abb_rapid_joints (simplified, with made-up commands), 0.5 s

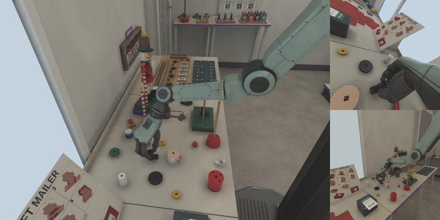R joints 3 23 54 35 -61 -72, 651 80 54, 0 -1 -100, 57 82 -1, 20, tips 20 36 149, 31 76 150, 8 74 150, -13 49 73. Torso joints 841. Base. Camera 443 652 739, 18 -77 -61, -98 -20 -3
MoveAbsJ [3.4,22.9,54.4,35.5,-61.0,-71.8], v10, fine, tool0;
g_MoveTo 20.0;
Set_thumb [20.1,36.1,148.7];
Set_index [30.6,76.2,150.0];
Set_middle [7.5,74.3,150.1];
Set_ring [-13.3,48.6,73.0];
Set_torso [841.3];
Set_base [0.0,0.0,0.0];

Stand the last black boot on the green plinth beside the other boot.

MoveAbsJ [7.4,17.3,68.3,33.5,-68.4,-67.8], v150, fine, tool0;
g_MoveTo 5.0;
Set_thumb [19.9,47.8,145.7];
Set_index [29.8,71.0,148.7];
Set_middle [7.3,67.5,147.7];
Set_ring [-13.3,50.4,67.9];
Set_base [-0.1,0.0,0.0];
